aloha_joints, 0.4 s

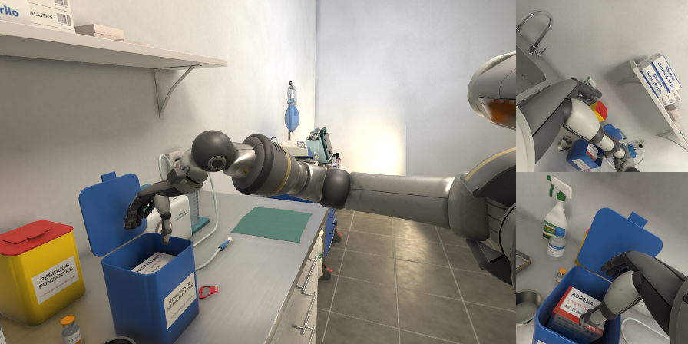R joints 93 31 -60 92 -131 77 -120, 728 -73 214, 16 26 -95, 99 -5 15, 76, tips 13 -5 104, 18 84 105, 3 83 105, -10 84 102, -24 84 88. L joints 86 53 -4 121 74 -88 125, 524 235 515, 48 -88 -3, -84 -47 26, 81, tips 13 10 103, 18 -89 104, 3 -89 105, -11 -90 102, -24 -88 86. Torso joints 220. Camera 335 305 459, 38 -89 -26, -92 -39 -3
[1.504, 0.919, -0.064, 2.114, 1.289, -1.531, 2.173, 1.00, 0.013, 0.010, 0.103, 0.018, -0.089, 0.104, 0.003, -0.089, 0.105, -0.011, -0.090, 0.102, -0.024, -0.088, 0.086, 1.629, 0.538, -1.040, 1.602, -2.284, 1.343, -2.100, 0.95, 0.013, -0.005, 0.104, 0.018, 0.084, 0.105, 0.003, 0.083, 0.105, -0.010, 0.084, 0.102, -0.024, 0.084, 0.088, 0.220]

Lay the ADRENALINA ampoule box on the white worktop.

[1.503, 0.919, -0.064, 2.114, 1.288, -1.531, 2.173, 1.00, 0.013, 0.010, 0.103, 0.018, -0.089, 0.104, 0.003, -0.089, 0.105, -0.011, -0.090, 0.102, -0.024, -0.088, 0.086, 1.614, 0.539, -1.047, 1.602, -2.296, 1.327, -2.097, 0.95, 0.013, -0.005, 0.104, 0.018, 0.084, 0.104, 0.003, 0.084, 0.105, -0.011, 0.085, 0.102, -0.024, 0.084, 0.088, 0.220]
